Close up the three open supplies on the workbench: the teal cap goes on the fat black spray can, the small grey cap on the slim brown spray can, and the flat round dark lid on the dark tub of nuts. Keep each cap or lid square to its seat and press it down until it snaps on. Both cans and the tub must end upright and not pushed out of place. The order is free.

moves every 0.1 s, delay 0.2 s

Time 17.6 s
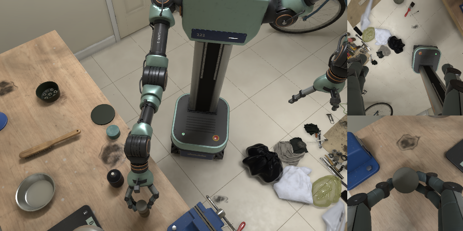C560 R478745300501576436400500499031t500476644i512524646m488523646e489710417 L634701379500600500401500516126t500575645i512426647m488426647e664610446

hold
hold
hold
R500501502
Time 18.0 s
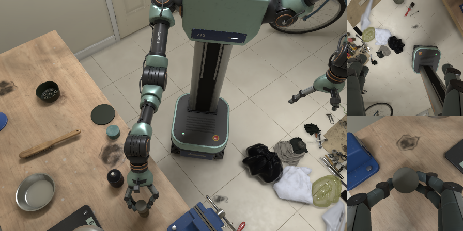C560 R478745300501576436400500499031t500476644i512524646m488523646e489710417 L634701379500600500401500516126t500575645i512426647m488426647e664610446

R500504502
R500505502
R500504501
hold
hold
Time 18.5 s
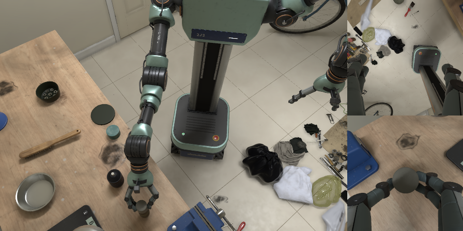C560 R478747301501576435400500499031t500476644i512524646m488523646e489710417 L634701379500600500401500516126t500575645i512426647m488426647e664610446

R499499502
hold
hold
hold
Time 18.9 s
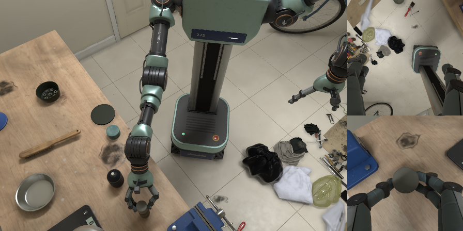C560 R478747300501576435400500499031t500476644i512524646m488523646e489710417 L634701379500600500401500516126t500575645i512426647m488426647e664610446

R500500502
R500502502
hold
hold
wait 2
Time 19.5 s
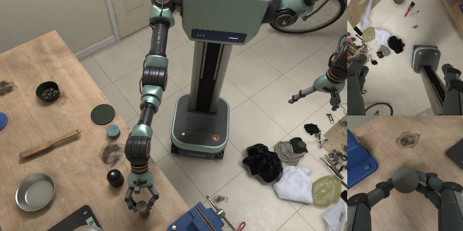C560 R478748301501576435400500499031t500476644i512524646m488523646e489710417 L634701379500600500401500516126t500575645i512426647m488426647e664610446

R499502501t500521492m500482494
R499503501
R499503502
hold
hold
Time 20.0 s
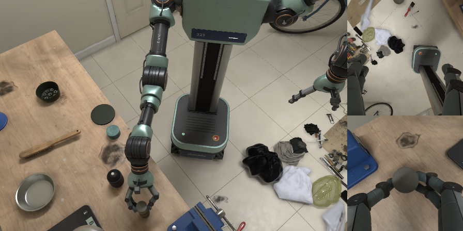C560 R478748300501576435400500499031t500476644i512524646m488523646e489710417 L634701379500600500401500516126t500575645i512426647m488426647e664610446

R499504502t500511497i500491498m500491498
Rt500501500i500499500m500499500
Rt500499500i500501500m500501500
Rt500498500i500503500m500503500
Rt500497500i500504500m500504500
